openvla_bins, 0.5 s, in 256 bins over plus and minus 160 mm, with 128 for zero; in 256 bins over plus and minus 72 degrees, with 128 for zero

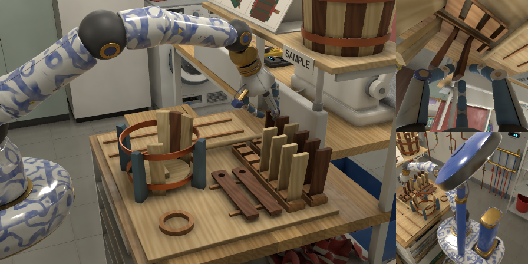R 191 -55 1274, 41 67 62, -36 -51 79, 34, tips 0 -25 147, 21 12 147, -22 13 147. Base. Camera 1565, -2 -90 -44

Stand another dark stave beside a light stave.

128 128 128 128 128 128 28 128 136 128 121 124 128 134 124 127 128 128 128
